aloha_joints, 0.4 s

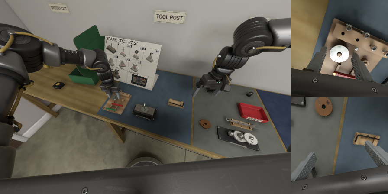R joints 127 49 -125 123 -72 16 -21, 440 -350 159, 0 0 -100, 1 100 0, 110. L joints 103 16 -127 88 -58 14 -31, 570 180 26, 0 0 -100, -22 -98 0, 56. Torso joints 732. Base. Head -4 51. Camera 125 -6 559, 62 -5 -78, -8 -100 0
[1.806, 0.286, -2.208, 1.544, -1.005, 0.240, -0.540, 0.51, 2.217, 0.862, -2.189, 2.145, -1.262, 0.283, -0.367, 1.00, 0.732, 0.000, 0.000, 0.000, -0.076, 0.897]

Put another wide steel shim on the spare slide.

[1.806, 0.286, -2.209, 1.542, -1.005, 0.241, -0.542, 0.08, 2.217, 0.862, -2.190, 2.145, -1.262, 0.283, -0.367, 1.00, 0.732, 0.000, 0.000, 0.000, -0.077, 0.897]
